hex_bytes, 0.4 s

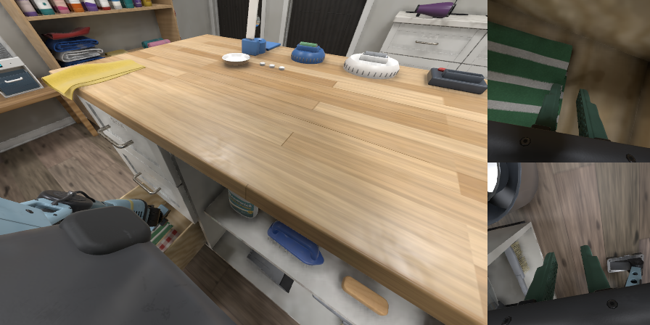R 393 535 -319, 1 100 -1, -57 0 -82, 31. L -413 829 405, -18 89 42, 55 -26 79, 22. Base. Head 35 46. Camera 1009, 0 72 69, 100 0 0

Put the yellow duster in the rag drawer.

800800800800800800B718697FA6837CE8067EBC63800800800800800
